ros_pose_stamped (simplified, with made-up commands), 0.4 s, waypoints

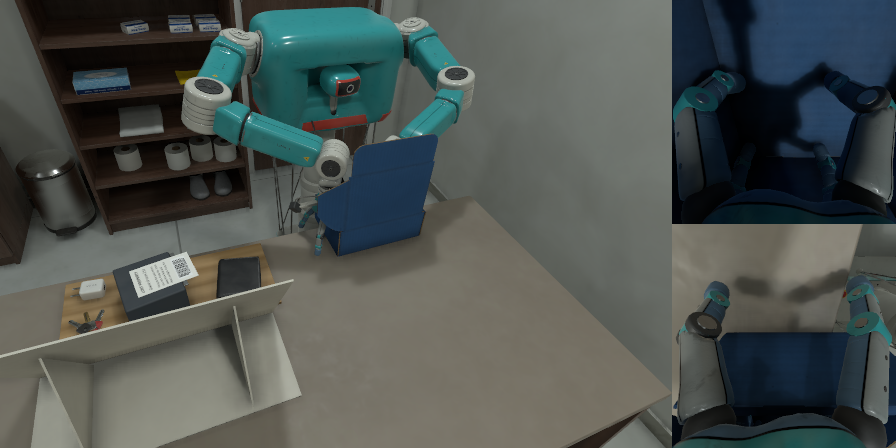R 495 -172 845, 0 1 -100, -71 70 1, 118, tips 0 -69 124, 75 0 122, 0 63 127, -71 0 125. L 504 -13 834, 0 0 -100, -71 -71 0, 96, tips 0 55 123, 53 0 123, 0 -55 123, -56 0 123. Base. Camera 1187 -490 1531, -68 33 -65, 39 92 6
right_pose: {position: {x: 0.4955, y: -0.1725, z: 0.8450}, orientation: {x: -0.384, y: 0.923, z: 0.007, w: 0.000}}
right_gripper: {position: 0.1183}
right_thumb: {thumb_x: 0.0000, thumb_y: -0.0692, thumb_z: 0.1242}
right_index: {index_x: 0.0749, index_y: 0.0000, index_z: 0.1224}
right_middle: {middle_x: 0.0000, middle_y: 0.0625, middle_z: 0.1274}
right_ring: {ring_x: -0.0711, ring_y: 0.0000, ring_z: 0.1245}
left_pose: {position: {x: 0.5043, y: -0.0127, z: 0.8343}, orientation: {x: -0.924, y: 0.383, z: -0.001, w: 0.002}}
left_gripper: {position: 0.0965}
left_thumb: {thumb_x: 0.0000, thumb_y: 0.0549, thumb_z: 0.1232}
left_index: {index_x: 0.0534, index_y: 0.0000, index_z: 0.1225}
left_middle: {middle_x: 0.0000, middle_y: -0.0550, middle_z: 0.1228}
left_ring: {ring_x: -0.0563, ring_y: 0.0000, ring_z: 0.1227}
base: {forward: 0.0000, left: 0.0000, turn_left: 0.000}

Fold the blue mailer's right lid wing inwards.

right_pose: {position: {x: 0.4785, y: -0.1870, z: 0.9250}, orientation: {x: -0.386, y: 0.922, z: 0.002, w: 0.000}}
right_gripper: {position: 0.1261}
right_thumb: {thumb_x: 0.0000, thumb_y: -0.0734, thumb_z: 0.1229}
right_index: {index_x: 0.0733, index_y: 0.0000, index_z: 0.1227}
right_middle: {middle_x: 0.0000, middle_y: 0.0723, middle_z: 0.1229}
right_ring: {ring_x: -0.0733, ring_y: 0.0000, ring_z: 0.1233}
left_pose: {position: {x: 0.5034, y: -0.0129, z: 0.8201}, orientation: {x: -0.924, y: 0.382, z: -0.004, w: -0.002}}
left_gripper: {position: 0.0960}
left_thumb: {thumb_x: 0.0000, thumb_y: 0.0538, thumb_z: 0.1234}
left_index: {index_x: 0.0568, index_y: 0.0000, index_z: 0.1235}
left_middle: {middle_x: 0.0000, middle_y: -0.0553, middle_z: 0.1229}
left_ring: {ring_x: -0.0514, ring_y: 0.0000, ring_z: 0.1248}
base: {forward: -0.0004, left: 0.0000, turn_left: 0.000}
